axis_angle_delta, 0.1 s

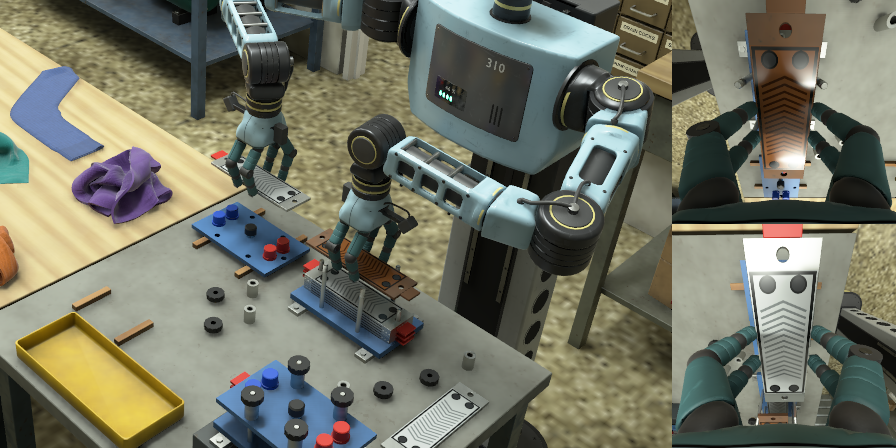R 371 -239 138, 0 1 -100, -100 0 0, 53, tips 19 -35 131, 19 35 131, -19 35 131, -19 -35 131. L 393 19 122, 0 0 -100, 100 0 0, 53, tips 18 35 131, 19 -34 131, -19 -34 131, -19 35 131. Base. Camera 1442 819 1125, -63 -52 -58, -68 73 9

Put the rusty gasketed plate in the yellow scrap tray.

right position: 0.0 0.0 0.0; gripper: 3.8; thumb: 0.0 0.8 -0.1; index: 0.0 -1.4 -0.2; middle: 0.0 -1.4 -0.2; ring: 0.0 1.4 -0.2
left position: 3.2 -2.1 2.7; rotation: 0.18 0.96 0.23 0.1; gripper: 3.8; thumb: 0.0 -0.9 -0.1; index: 0.0 1.4 -0.2; middle: 0.0 1.4 -0.2; ring: 0.0 -1.5 -0.2
base: 0.0 0.0 0.0
